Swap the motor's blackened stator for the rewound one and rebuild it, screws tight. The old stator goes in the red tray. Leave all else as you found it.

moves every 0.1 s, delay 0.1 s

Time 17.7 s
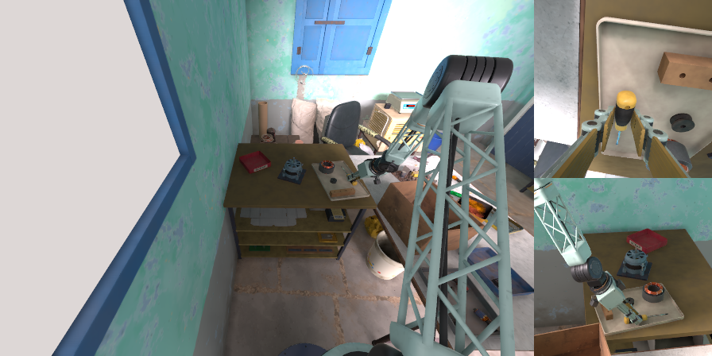C541 R642700480492582557401500486033e620532374

R500500500500500500490
R500500500500500500490
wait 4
R500491500499501501500
R500482500498502502500
R499472498496503503500
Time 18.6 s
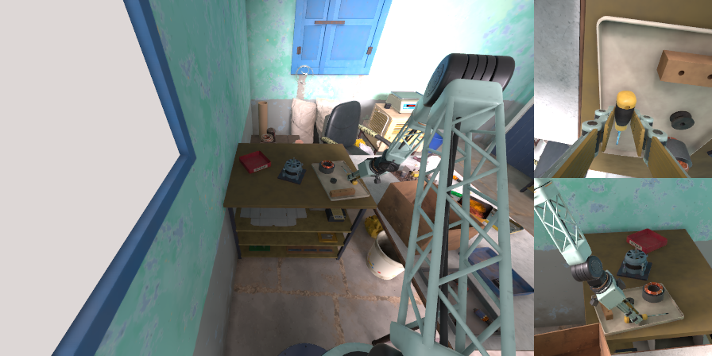C541 R642698480492582557401499487032e620532373

R498468498495504504500
R496470497494506505500
R495475496494507506500
R494480495493507506500
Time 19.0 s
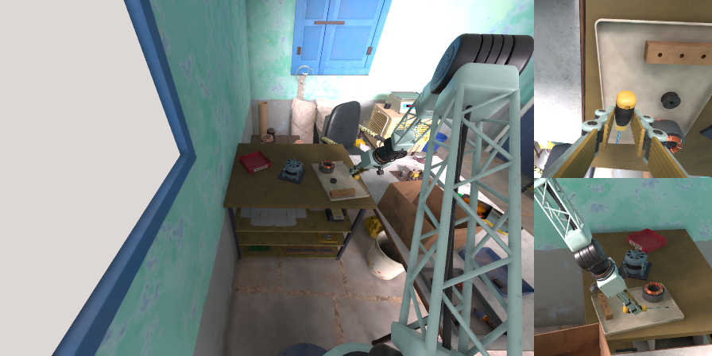C541 R641685479491585551400492495032e617522370

R494480494492507507500
R494480494492508508500
R493479493490510509500
R491476492489511509500
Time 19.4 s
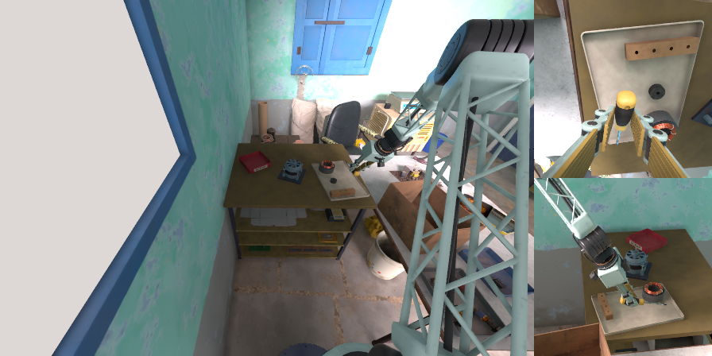C541 R638677477487589543402482508032e614517367

R490474491488513510500
R488474489486515512500
R487474487485516514500
R485476486484517516500
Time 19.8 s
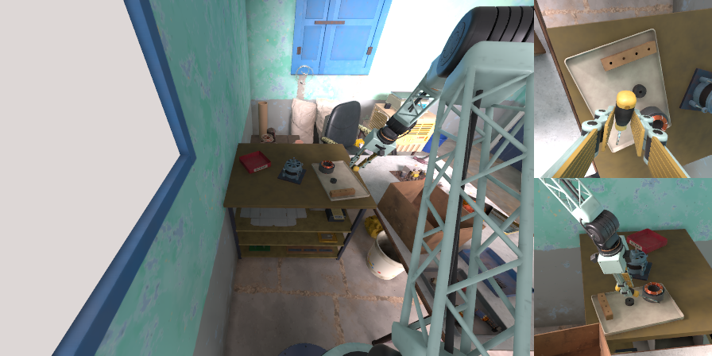C541 R634666472481594529410471532032e612512365

R484480486483518517500
R483485485482518518500
R482489484482519518500
R482494484483519518500
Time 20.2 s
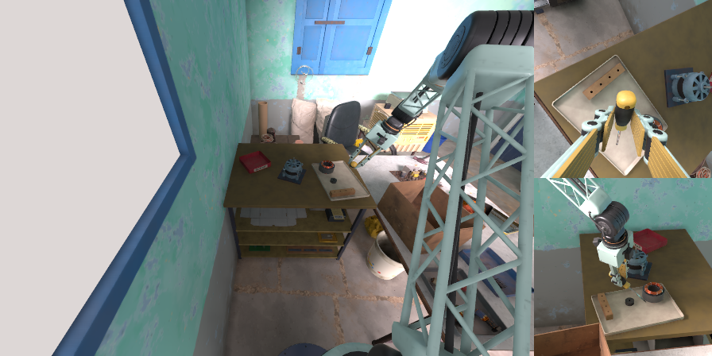C541 R627658466465593513430465563032e613513365

R481496485483519518500
R481496485483518518500
R481496485483518518500
R481496485483519519500
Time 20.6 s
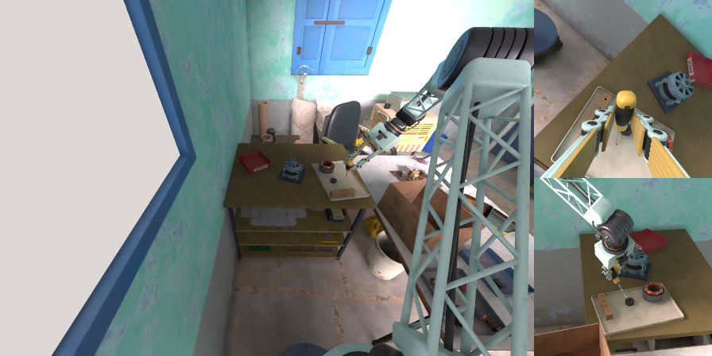C541 R619656459447585503459471587032e618520367

R482495484482519519500
R482495484483519518500
R482497485484518518500
R487502484491514515500
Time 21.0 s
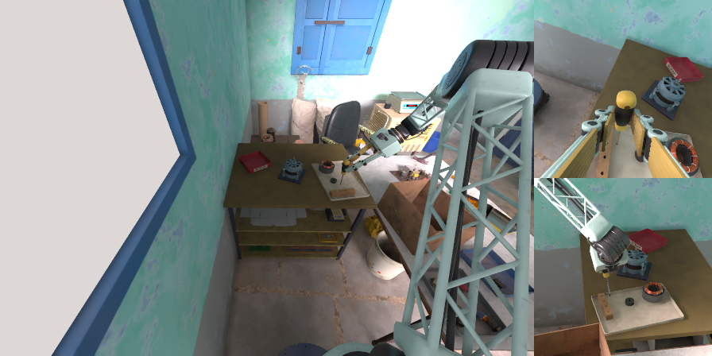C541 R612654452429571501491489599032e624525367

R493510484499508511500
R497513486505504507500
R501513490506501503500
R501507494
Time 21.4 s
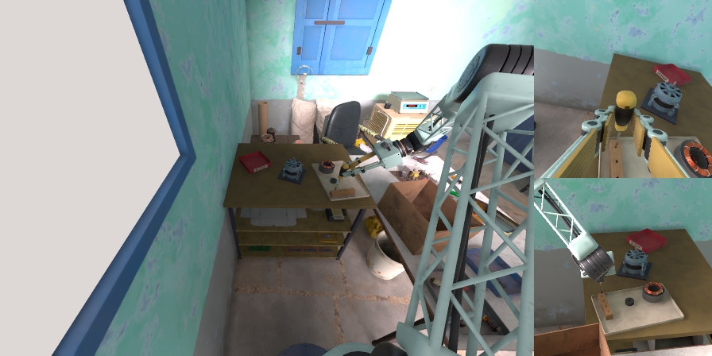C541 R609658446421560510504489599032e630526365

R500502499501500499500
R499500501500500499500
hold
hold
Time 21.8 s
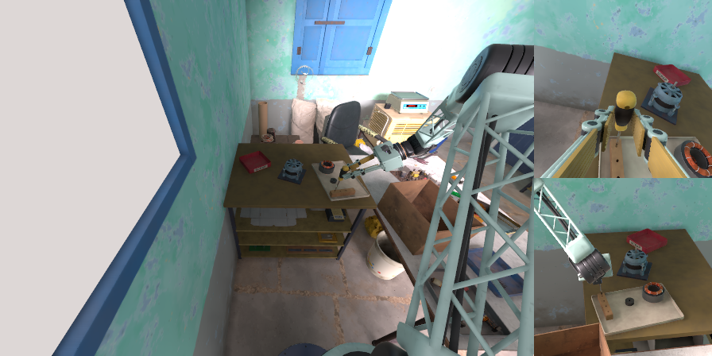C541 R609660445421560510504487599032e631526364

R501502500
R501506500
R500507500
R500507500
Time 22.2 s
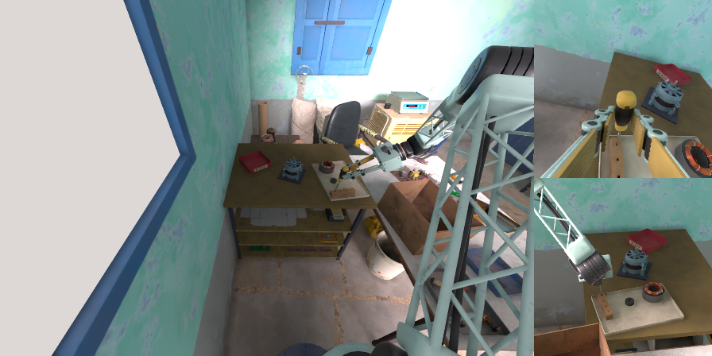C541 R609661445421560510503488599032e632527365

R500505501
R500504502
R499503503
R499503503499500500500
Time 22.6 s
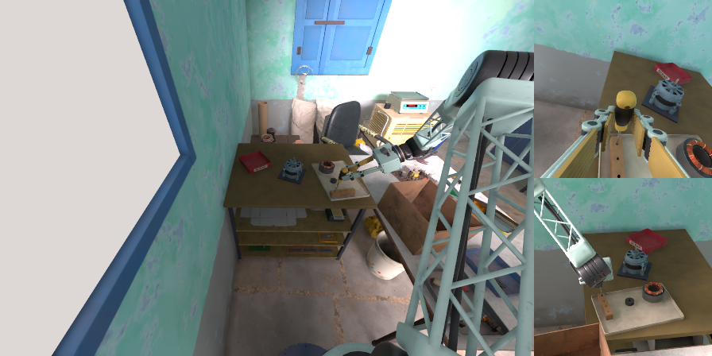C541 R609663445421560510503488599032e632529366

R500502503
R500501501
hold
hold
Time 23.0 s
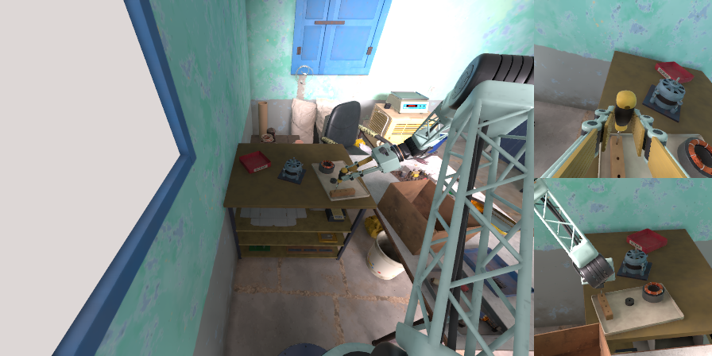C541 R609664446421560509503489599032e632531367

R500501505498500499500
R499503508496500499500
R499505506
R500505501
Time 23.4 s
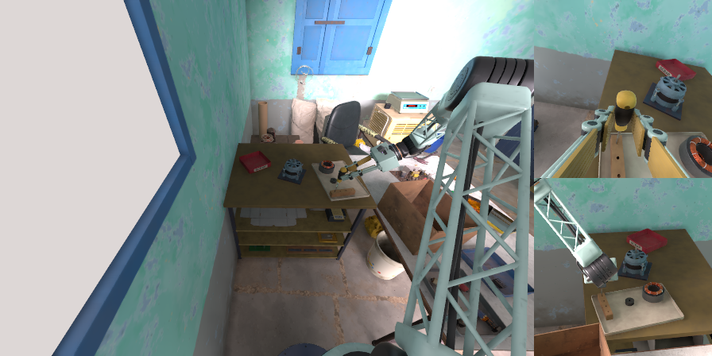C541 R609665448421561506503494600032e631532368

R500504501501501500500
R500504503499501500500
R499506505497500499500
R499506505497500499500
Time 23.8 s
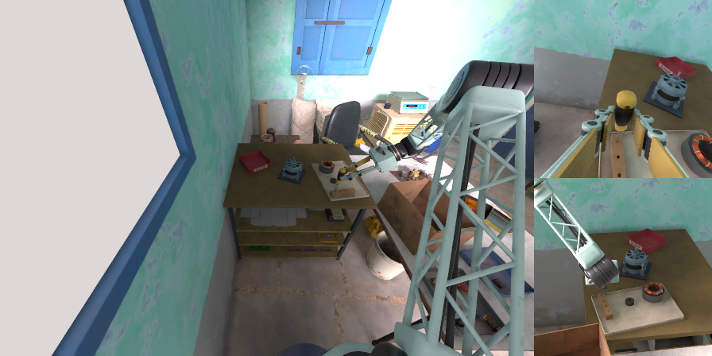C541 R609667448421561505504496600032e631534369

R500505503
R500504502
R500503501500501500500
R500503501
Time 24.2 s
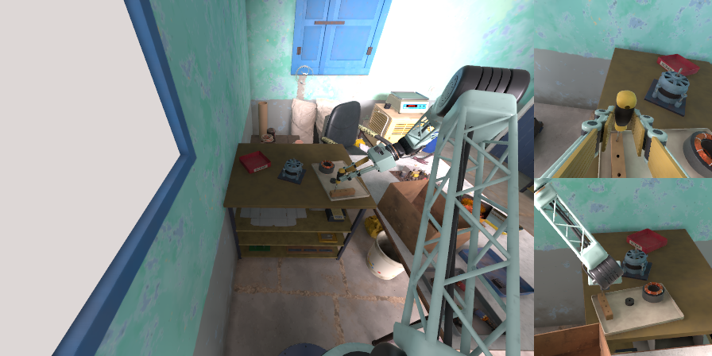C541 R609668450421562504503498600032e630537371

hold
hold
R500503500500499499536
hold
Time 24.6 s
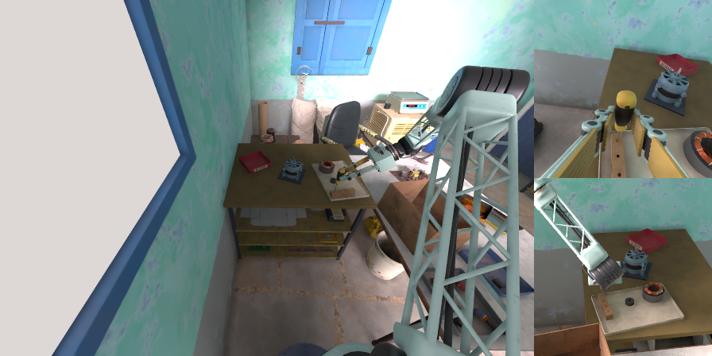C541 R609668450421562504504499600032e631537371

hold
R499501500
hold
hold
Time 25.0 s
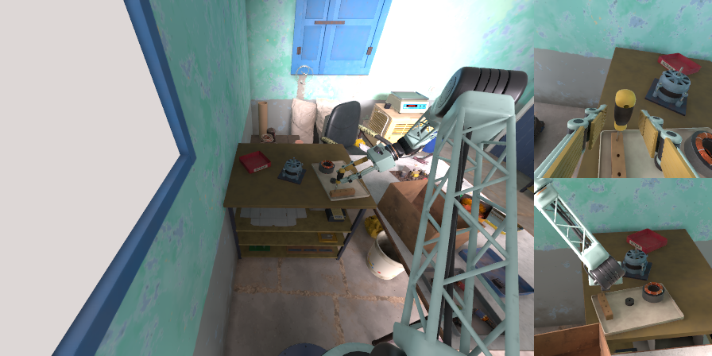C541 R609669450422562503503499600068e630538371

hold
hold
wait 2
R499501500499500493500
R497502500499500486500
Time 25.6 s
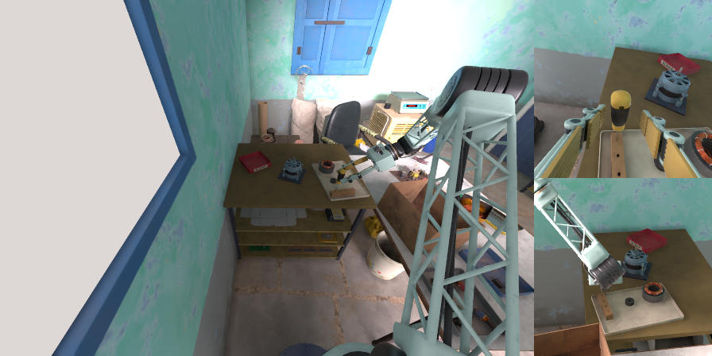C541 R609669450422563503503499600068e630538371

R494502499500499478500
R495504499500498471500
R495503499499497468500
R495502500499497467500
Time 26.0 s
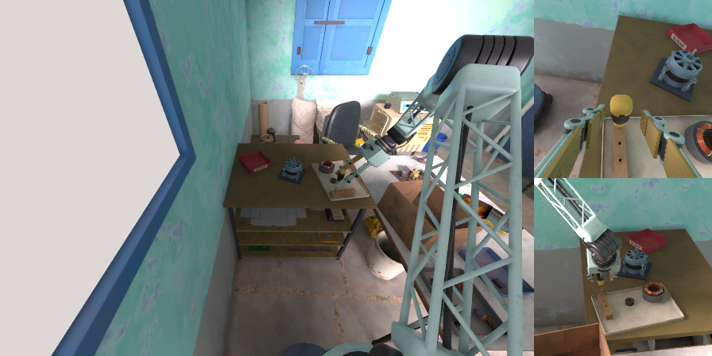C541 R607671450446584502501498600068e618523370

R495503501499498467500
R494501500499498468500
R495501501500498473500
R497501501500498479500
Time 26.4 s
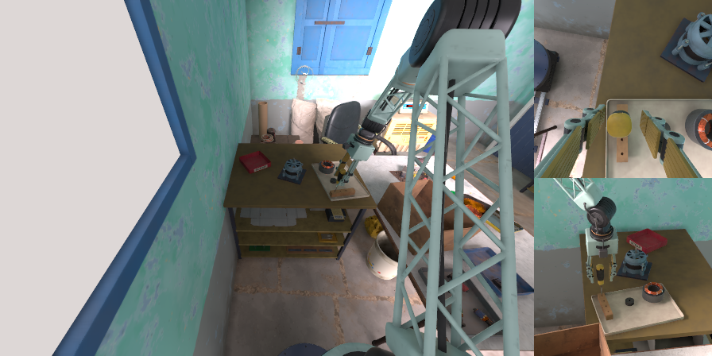C541 R605672449485599500498499600068e596507368

R499500500499499488500
R499500501499499494500
hold
hold
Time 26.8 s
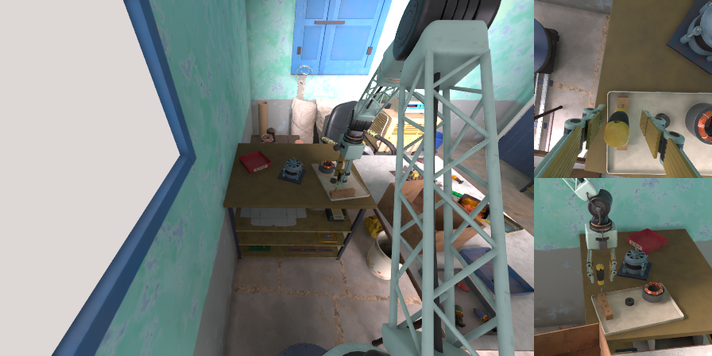C541 R604672450500600500497500600068e585504368

R500500499501498501500
R502501497503496501500
R502500496504494502500
R502500497503494502500
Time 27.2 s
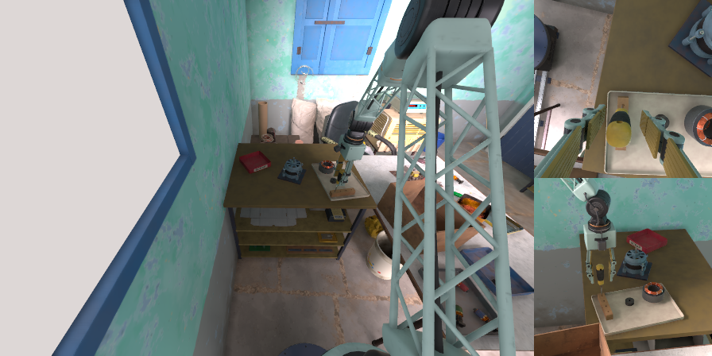C541 R605672449499600503492497600068e585503368

R502500498
hold
R500500500500500500500
R500500500500500500460
R500500500500500500460
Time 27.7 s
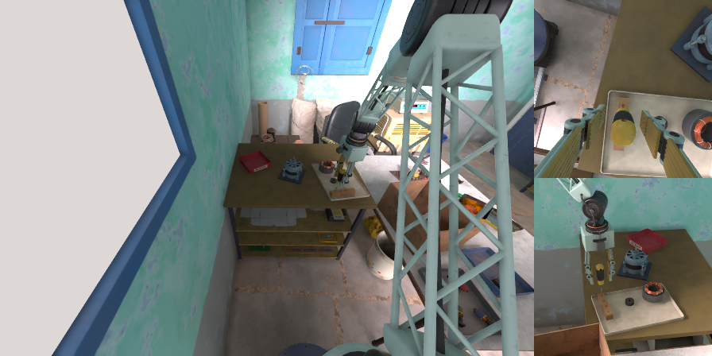C541 R605672448497600505488495599068e587502366

R500500500500500500460
hold
R500501500500500500460
R500500500500500500460
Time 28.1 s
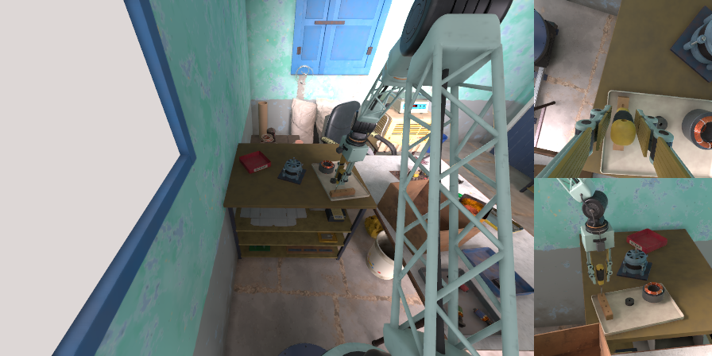C541 R605672448497600505488495599038e587502366

R500500500500500500469
hold
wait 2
R500492499
R500483499
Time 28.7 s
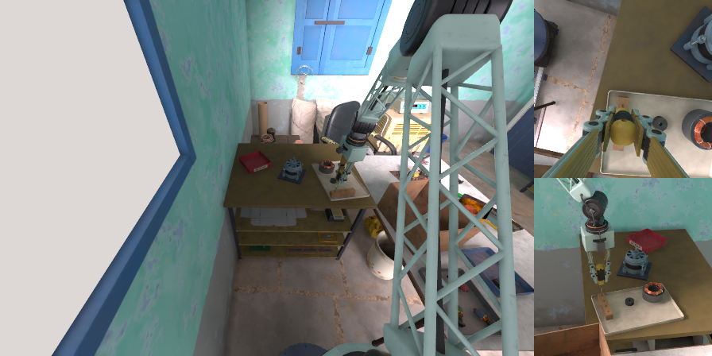C541 R605672448497600505488495599030e587502366

R500472498
R501468499
R500465500
R496466502499502500500
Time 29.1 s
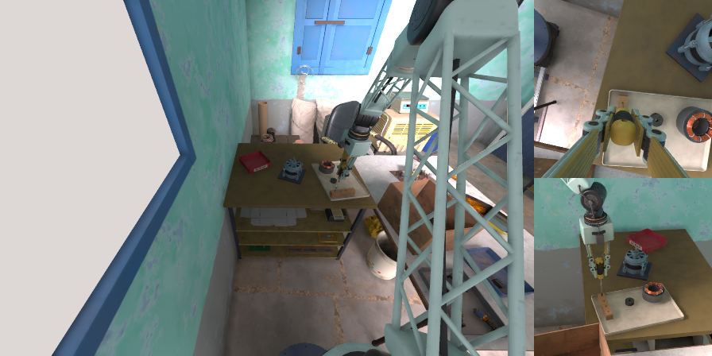C541 R605662448498600505488495599029e586496361

R483472511498506500500
R470478521498511499500
R460482529497514499500
R457483530498515499500
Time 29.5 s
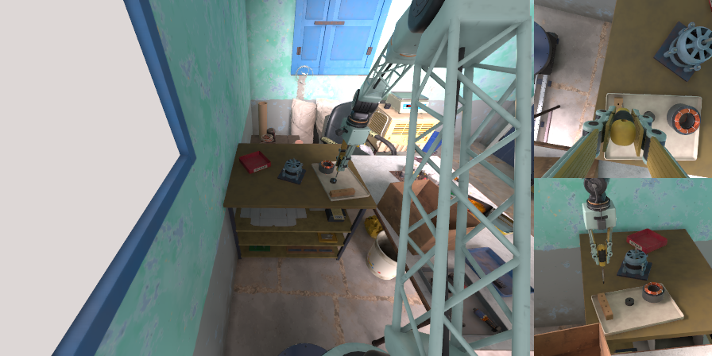C541 R599650452498600503497496600029e580492359

R456486531499515500500
R455490531500515500500
R454494531500515500500
R454497531501515501500
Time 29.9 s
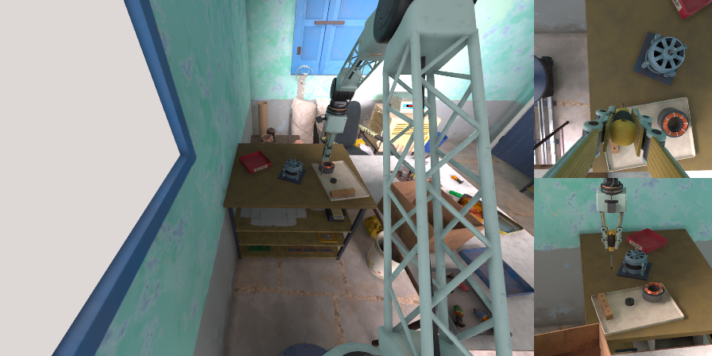C541 R580643465500600500520500598029e569497365

R455502532501515501500
R456504531501515501500
R461507527501513501500
R469508521502510501500
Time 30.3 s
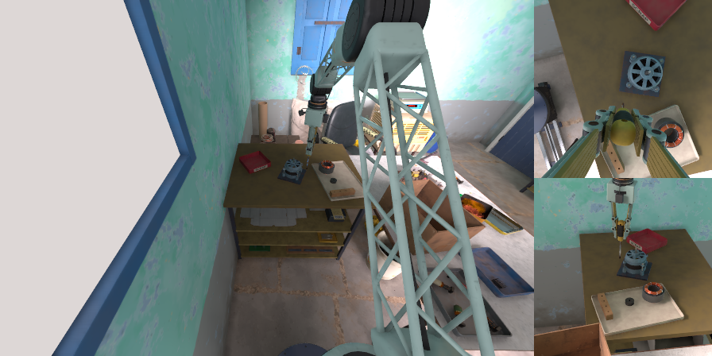C541 R561643478501600499542501591029e558506373

R483510513502507501500
R494513505502504501500
R500509501
hold
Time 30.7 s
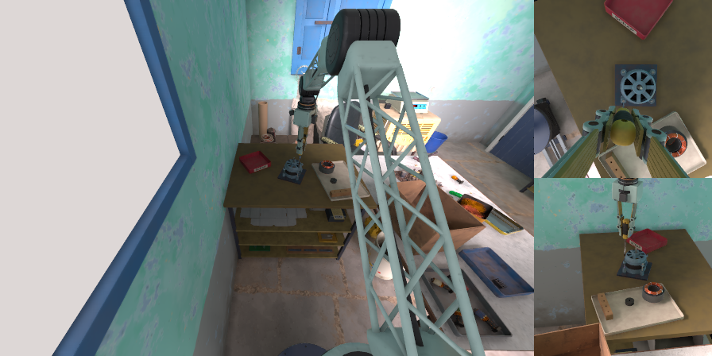C541 R552648484501600499552500585029e553513378

hold
hold
R500507500
R500513500
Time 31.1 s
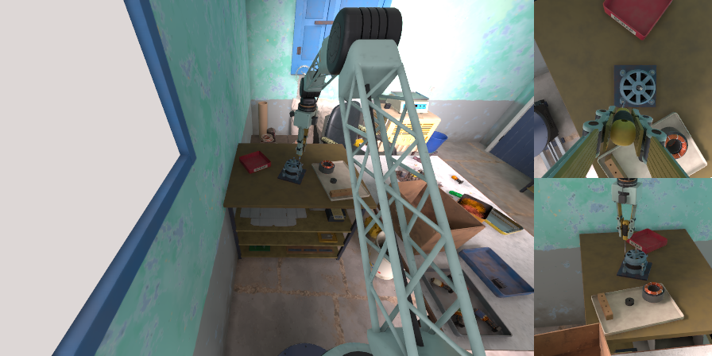C541 R552648485500600501552500585029e553512378

R500515500
R500510499
R500507500
R500506500500498500500
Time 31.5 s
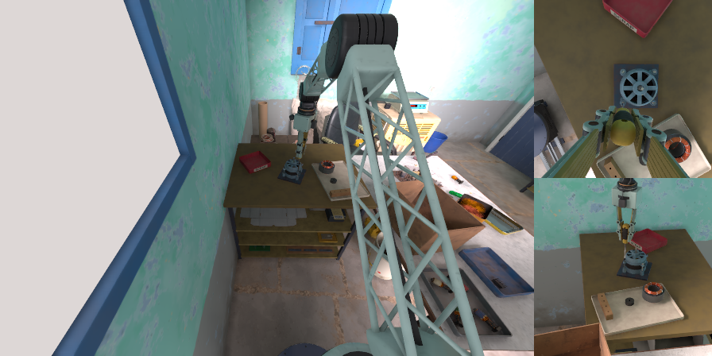C541 R552653484500600500552500585029e553515379

R500503500500488500500
R500502500500480500500
R500501500500485500500
hold
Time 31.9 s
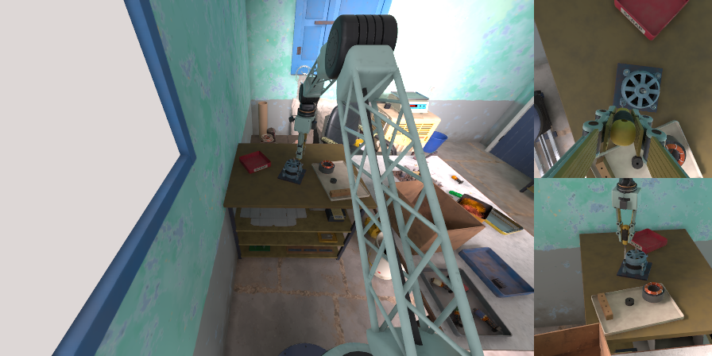C541 R552655485500600501538499593029e553515380

hold
R500501500500481500500
R500501500499464500500
R500501500500457500500
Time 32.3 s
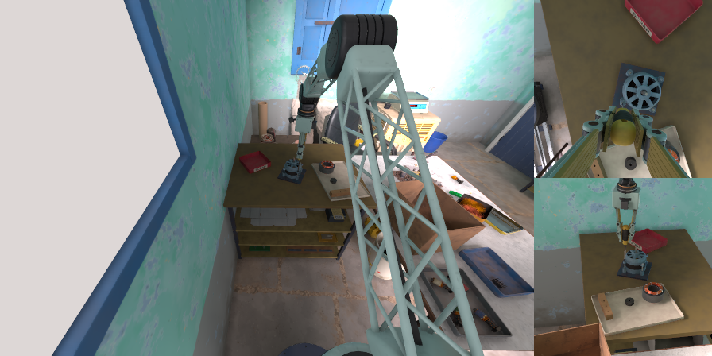C541 R552655484500600501525499597029e553515380

R500501500500458500500
R500501500500458500500
R499501500499459500500
R499501500500459500500
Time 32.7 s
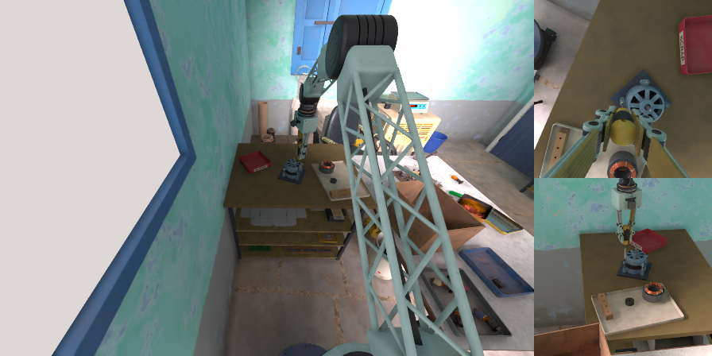C541 R552655484500600500464499593029e554515380

R500501500500459500500
R500501500500459500500
R500501500499459500500
R500501500500459500500
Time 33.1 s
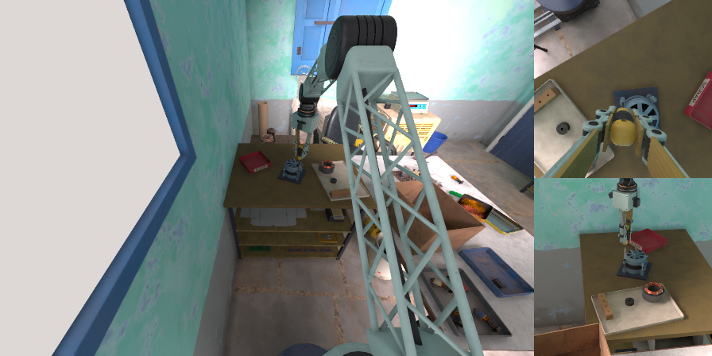C541 R552655484500600500416500555029e553515380

R500501500500459500500
R500501500500459500500
R500501500500459500500
R500501500500459500500
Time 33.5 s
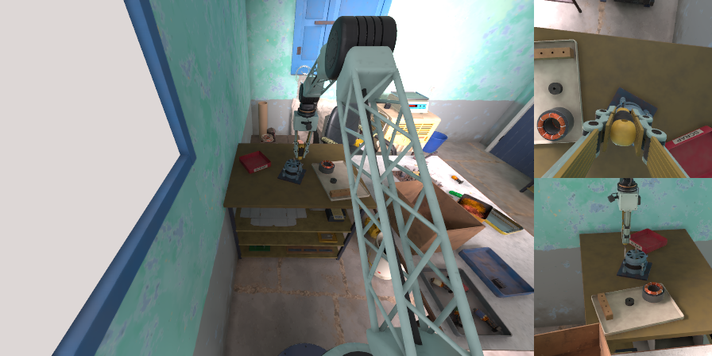C541 R552655485500600500400500496029e553515380

R500501500500459500500
R500501500500459500500
R500501500500459500500
R500501500500460500500
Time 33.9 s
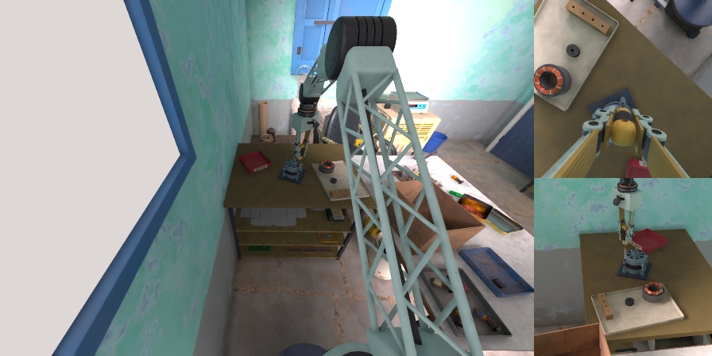C541 R552655485500600500421500439029e553515380

R499501500500459500500
R499501500500459500500
R500501500500459500500
R500501501500459500500
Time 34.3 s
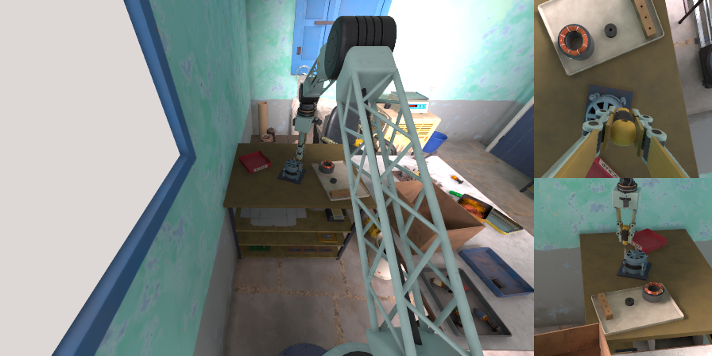C541 R552655485500600500470500404029e553515380

R500501500500459500500
R500501500500459500500
R500501500500459500500
R500501500500459500500
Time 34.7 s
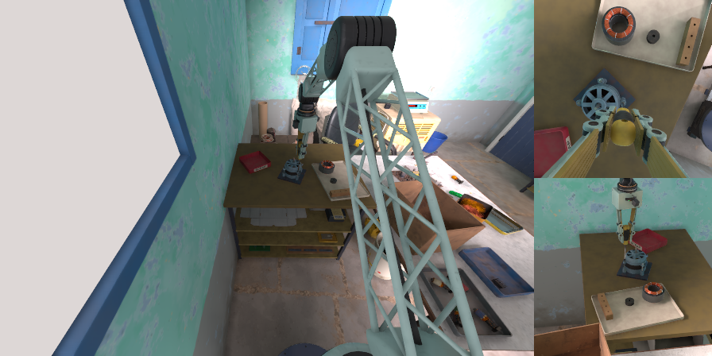C541 R552655485501600500531500405029e553515380

R500501500500459500500
R500501500500459500500
R500501500499459500500
R500501500499460500500
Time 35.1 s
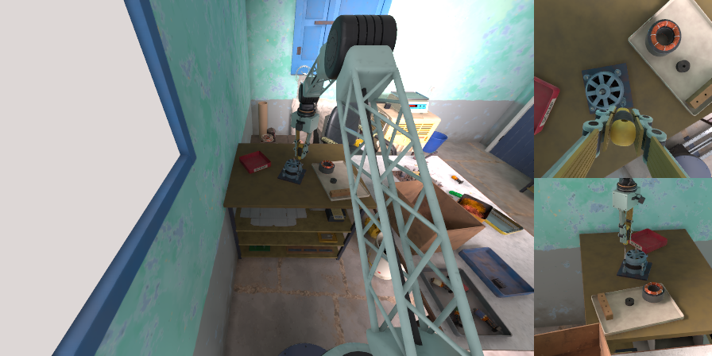C541 R552655485501600501580500440029e553515380

R500501500500470500500
R500501499500483500500
R500499500500496500500
R500496500499506500500
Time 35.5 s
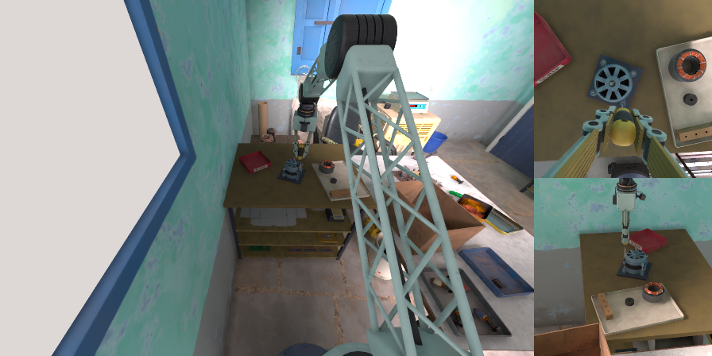C541 R552655485500600501598500481029e553515380

R500495500500519500500
R500496500500532500500
R500498500500539500500
R500499501500541500500
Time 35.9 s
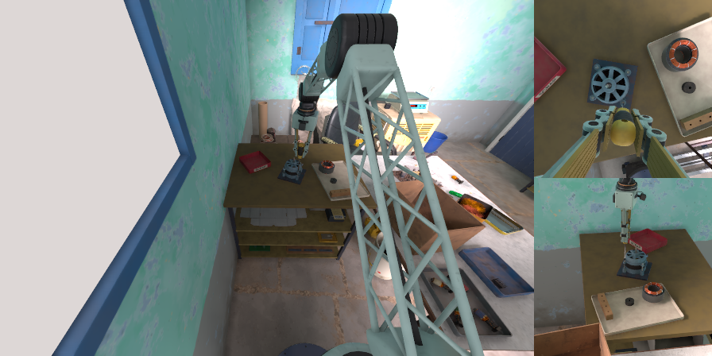C541 R552653484501600500590500456029e553514379

R500499500500540500500
R500500500500540500500
R500500500500540500500
R500500500500541500500
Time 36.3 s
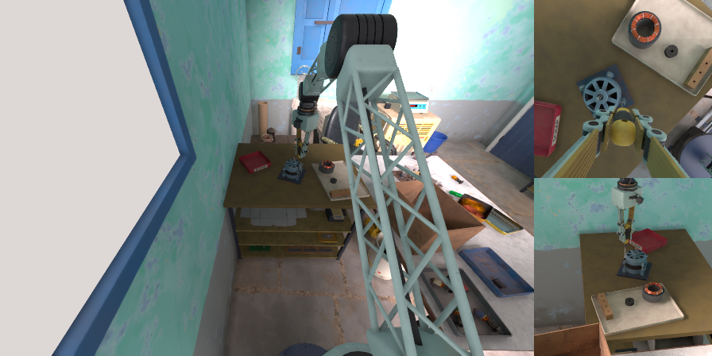C541 R552653485501600500548500412029e553515379

R500500500500541500500
R500500500500540500500
R500500500500541500500
R500500499500541500500
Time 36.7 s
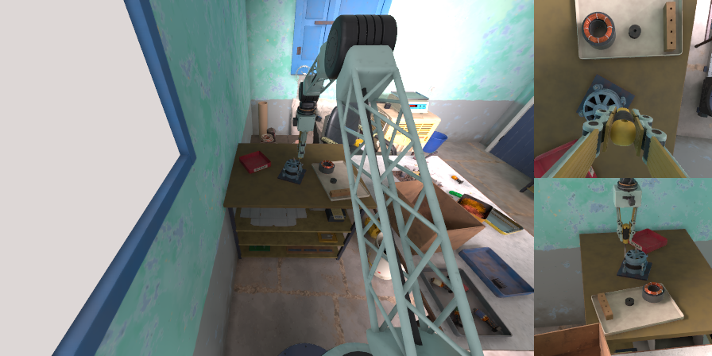C541 R552653485500600500489500401029e553515380

R500500499500540500500
R500500500500540500500
R500500500500541500500
R500500500500541500500
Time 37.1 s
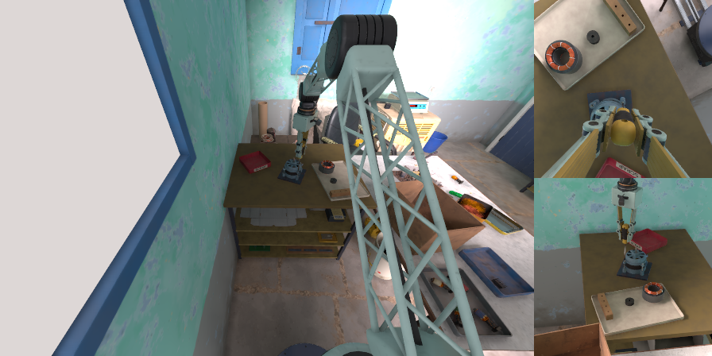C541 R552653484500600500434500425029e553515380

R500500500500541500500
R500500500500541500500
R500500500500540500500
R500499500500540500500
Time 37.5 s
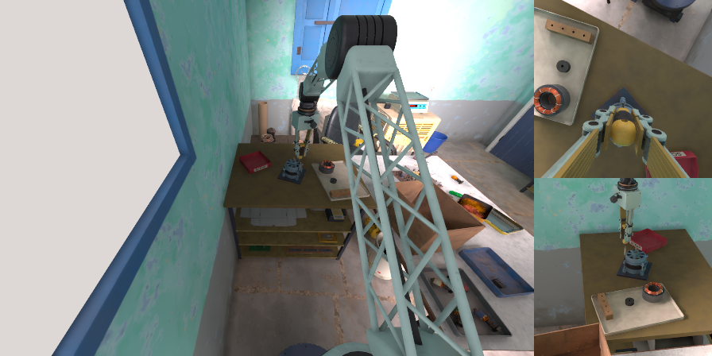C541 R552653484500600499403500477029e553515380

R500499500500541500500
R500500500500541500500
R500501500500541500500
R500500500500541500500
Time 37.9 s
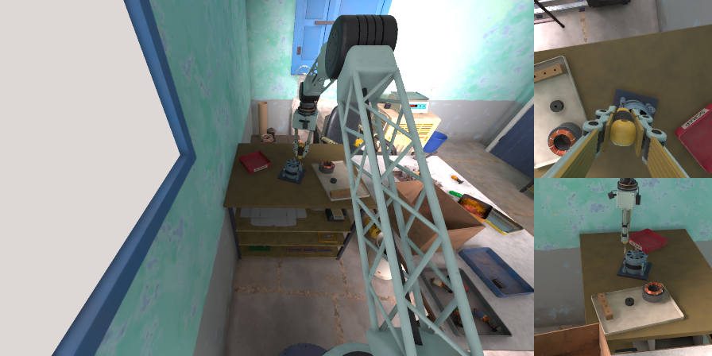C541 R552653484500600500407500537029e553515380

R500500500500541500500
R500500500500540500500
R500500500500540500500
R500499500500541500500
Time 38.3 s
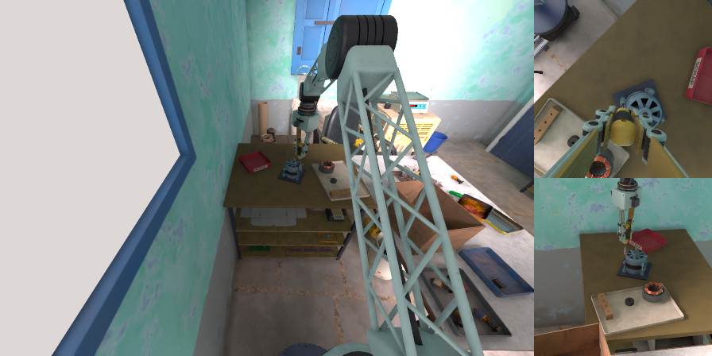C541 R552653484500600500445500584029e554515380

R499499500500541500500
R499501500500539500500
R500504500500531500500
R500505500500521500500
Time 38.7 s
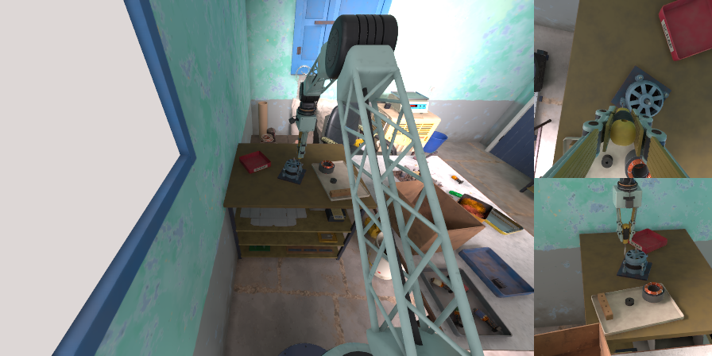C541 R552653484500600500502500600029e553515380

R500504500500510500500
hold
hold
R500501500500483501500
